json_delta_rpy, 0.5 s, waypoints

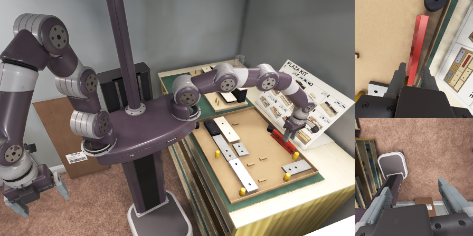R 249 -369 351, 0 0 -100, 0 -100 0, 94. L 275 686 86, -1 0 -100, 8 100 0, 33. Base. Camera 689 -173 919, -67 34 -66, 47 88 -2

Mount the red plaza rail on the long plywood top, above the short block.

{"right": {"position": {"x": -0.8, "y": 0.0, "z": 0.1}, "rotation": {"roll": 0.0, "pitch": -0.1, "yaw": 0.0}}, "left": {"position": {"x": 1.0, "y": 0.8, "z": -27.2}, "rotation": {"roll": 0.2, "pitch": -0.6, "yaw": 0.0}}}
